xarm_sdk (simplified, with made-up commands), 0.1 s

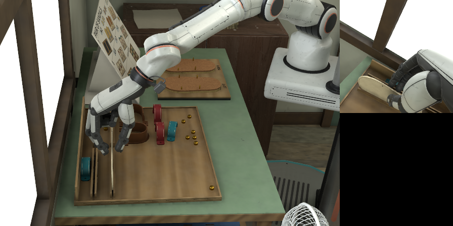R 525 753 110, -6 14 -99, 92 39 0, 15, tips 21 48 176, 34 84 178, 9 84 178, -14 57 94, -31 55 85. Base. Camera 86 1765 923, 23 -81 -54, -96 -29 4
arm.set_servo_cartesian([525.1, 753.1, 109.8, 180.0, -8.5, 112.7])
arm.set_gripper_position(94)
arm.move_thumb(20.9, 48.0, 176.4)
arm.move_index(34.0, 84.4, 178.4)
arm.move_middle(8.8, 84.3, 178.3)
arm.move_ring(-13.8, 56.7, 93.6)
arm.move_little(-30.6, 55.3, 84.6)
base.move(0.0, 0.0, 0.0)

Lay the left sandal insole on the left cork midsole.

arm.set_servo_cartesian([525.6, 753.7, 102.6, 179.9, -8.5, 112.7])
arm.set_gripper_position(92)
arm.move_thumb(20.8, 48.4, 176.3)
arm.move_index(34.0, 84.2, 178.4)
arm.move_middle(8.8, 84.2, 178.4)
arm.move_ring(-13.9, 56.9, 93.2)
arm.move_little(-30.4, 55.7, 84.4)
